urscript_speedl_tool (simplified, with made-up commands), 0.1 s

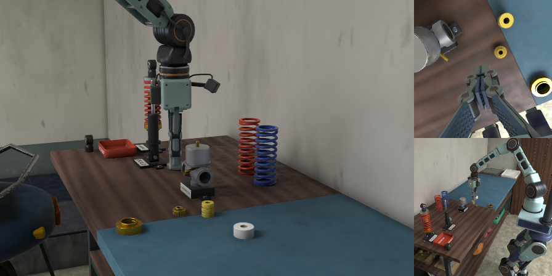R -66 333 1165, 1 100 1, 16 1 -99, 0. Base. Camera 441, 0 24 97, 100 -1 0

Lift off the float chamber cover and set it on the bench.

speedl(in_tool([0.005, -0.003, -0.064, 0.02, 0.00, 0.07]), a=5)
rq_move(181)
set_base([0.000, 0.000, 0.00])
